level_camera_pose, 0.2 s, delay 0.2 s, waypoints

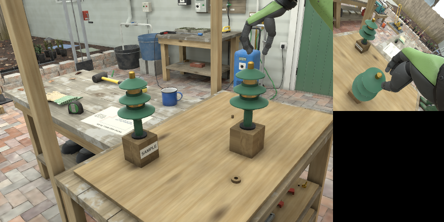R 258 189 844, -1 100 2, -89 -2 46, 29, tips 15 25 125, 21 68 125, 4 69 125, -12 69 122. Base. Camera 546, -3 40 92, 100 7 0
R565547461499600502411498546029t500500500i500500500m500500500r500500500 B500500500

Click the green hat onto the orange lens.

R578543469500600500417500555029
